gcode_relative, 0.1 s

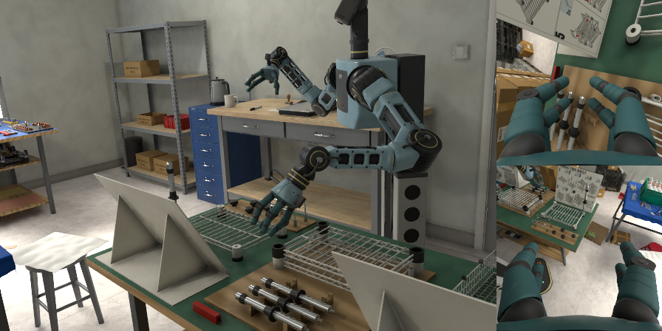R 390 -348 418, 39 74 -55, 91 -40 11, 112, tips 19 -66 131, 19 66 131, -19 66 131, -19 -66 131. L 431 554 155, 64 16 -75, -43 -73 -53, 28, tips 19 22 131, 19 -22 131, -19 -22 131, -19 22 131. Base. Camera 445 1678 627, 1 -96 -26, -100 0 -7

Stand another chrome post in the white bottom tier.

T2 G91 G1 X-19.4 Y21.1 Z-9.6 A2.8 B2.6 C-0.2 S27.4
